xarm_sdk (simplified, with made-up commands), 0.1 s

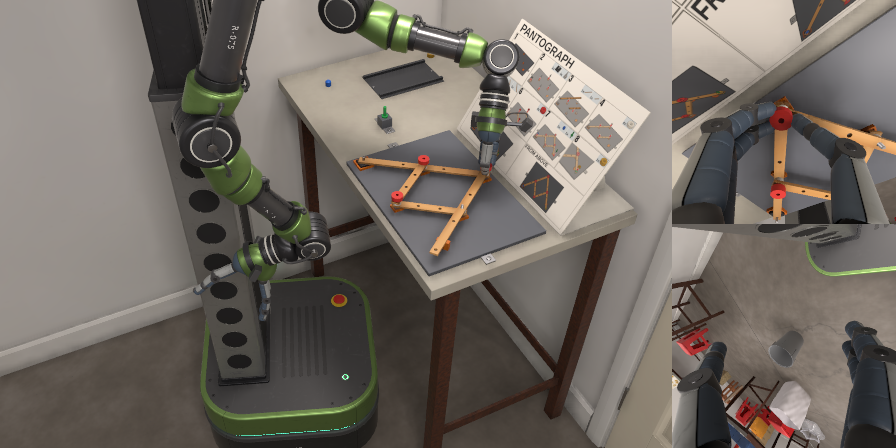R -81 -238 718, -52 -11 -85, 85 -6 -52, 126, tips 0 -75 146, 12 74 147, -12 74 147. L 492 -11 854, 1 0 -100, -33 -94 0, 16, tips 0 16 145, 12 -17 146, -12 -17 147. Base. Camera 125 -1244 1869, 2 73 -69, 100 -6 -4
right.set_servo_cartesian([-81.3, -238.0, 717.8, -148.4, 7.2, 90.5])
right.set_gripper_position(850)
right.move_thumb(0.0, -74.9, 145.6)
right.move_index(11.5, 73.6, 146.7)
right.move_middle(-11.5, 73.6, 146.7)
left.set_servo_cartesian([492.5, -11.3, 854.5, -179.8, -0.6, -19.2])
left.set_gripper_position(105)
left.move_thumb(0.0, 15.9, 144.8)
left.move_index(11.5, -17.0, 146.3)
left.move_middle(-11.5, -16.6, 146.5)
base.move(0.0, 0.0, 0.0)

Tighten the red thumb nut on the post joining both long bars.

right.set_servo_cartesian([-81.2, -238.2, 717.8, -148.4, 7.3, 90.5])
left.set_servo_cartesian([491.3, -10.6, 853.9, -180.0, -0.1, -52.2])
left.set_gripper_position(5)
left.move_thumb(0.0, 6.3, 140.9)
left.move_index(11.5, -9.4, 143.8)
left.move_middle(-11.5, -9.2, 144.3)
